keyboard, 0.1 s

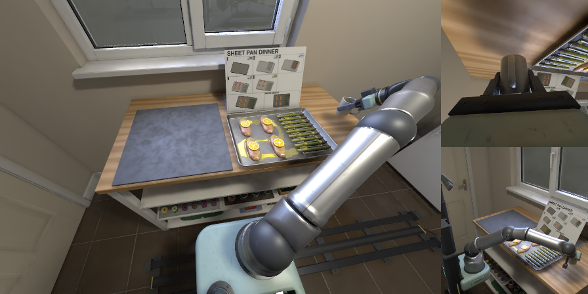R 594 420 597, -35 73 58, -84 3 -54, 55. Base. Head -8 51. Camera 518, 0 77 63, 100 0 0

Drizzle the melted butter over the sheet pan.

> d8 f11 x10
